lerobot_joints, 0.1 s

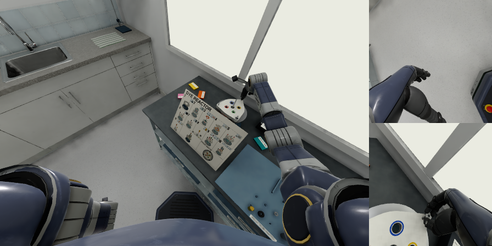R joints 24 61 -40 37 17 -57 30, 719 -352 993, 0 0 -100, 90 -43 0, 8, tips 16 36 124, 23 59 125, 6 59 125, -10 43 56, -22 42 51. L joints 96 17 0 22 -7 -34 -33, 29 467 594, -38 -44 -81, -38 -72 57, 96, tips 15 12 123, 21 -106 124, 4 -106 125, -13 -107 122, -28 -104 102. Torso joints 721. Base. Camera 105 3 1571, 57 2 -82, 4 -100 0
{"right_j1.pos": 23.6, "right_j2.pos": 60.6, "right_j3.pos": -39.9, "right_j4.pos": 37.1, "right_j5.pos": 16.5, "right_j6.pos": -57.2, "right_j7.pos": 29.7, "right_grip.pos": 8, "right_thumb_x.pos": 15.6, "right_thumb_y.pos": 36.4, "right_thumb_z.pos": 123.5, "right_index_x.pos": 23.4, "right_index_y.pos": 58.8, "right_index_z.pos": 124.7, "right_middle_x.pos": 5.6, "right_middle_y.pos": 59.2, "right_middle_z.pos": 124.7, "right_ring_x.pos": -10.3, "right_ring_y.pos": 42.8, "right_ring_z.pos": 55.6, "right_little_x.pos": -22.1, "right_little_y.pos": 42.1, "right_little_z.pos": 50.7, "left_j1.pos": 96.2, "left_j2.pos": 17.3, "left_j3.pos": -0.3, "left_j4.pos": 21.9, "left_j5.pos": -6.6, "left_j6.pos": -34.2, "left_j7.pos": -32.9, "left_grip.pos": 100, "left_thumb_x.pos": 15.1, "left_thumb_y.pos": 12.0, "left_thumb_z.pos": 123.1, "left_index_x.pos": 21.1, "left_index_y.pos": -105.7, "left_index_z.pos": 124.2, "left_middle_x.pos": 4.0, "left_middle_y.pos": -106.2, "left_middle_z.pos": 125.3, "left_ring_x.pos": -12.5, "left_ring_y.pos": -106.9, "left_ring_z.pos": 121.5, "left_little_x.pos": -28.1, "left_little_y.pos": -104.4, "left_little_z.pos": 102.2, "t1.pos": 721.0, "forward.pos": 0.0, "left.pos": 0.0, "turn_left.pos": 0.0}

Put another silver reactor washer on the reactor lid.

{"right_j1.pos": 23.3, "right_j2.pos": 60.9, "right_j3.pos": -39.8, "right_j4.pos": 36.1, "right_j5.pos": 16.7, "right_j6.pos": -56.6, "right_j7.pos": 29.5, "right_grip.pos": 0, "right_thumb_x.pos": 17.3, "right_thumb_y.pos": 52.2, "right_thumb_z.pos": 117.5, "right_index_x.pos": 21.5, "right_index_y.pos": 49.0, "right_index_z.pos": 120.9, "right_middle_x.pos": 5.5, "right_middle_y.pos": 50.7, "right_middle_z.pos": 120.9, "right_ring_x.pos": -10.4, "right_ring_y.pos": 43.1, "right_ring_z.pos": 55.2, "right_little_x.pos": -21.6, "right_little_y.pos": 42.1, "right_little_z.pos": 50.7, "left_j1.pos": 96.2, "left_j2.pos": 17.3, "left_j3.pos": -0.3, "left_j4.pos": 21.9, "left_j5.pos": -6.6, "left_j6.pos": -34.2, "left_j7.pos": -32.9, "left_grip.pos": 100, "left_thumb_x.pos": 15.1, "left_thumb_y.pos": 12.0, "left_thumb_z.pos": 123.1, "left_index_x.pos": 21.1, "left_index_y.pos": -105.7, "left_index_z.pos": 124.2, "left_middle_x.pos": 4.0, "left_middle_y.pos": -106.2, "left_middle_z.pos": 125.3, "left_ring_x.pos": -12.5, "left_ring_y.pos": -106.9, "left_ring_z.pos": 121.5, "left_little_x.pos": -28.1, "left_little_y.pos": -104.4, "left_little_z.pos": 102.2, "t1.pos": 721.0, "forward.pos": 0.0, "left.pos": 0.0, "turn_left.pos": 0.0}
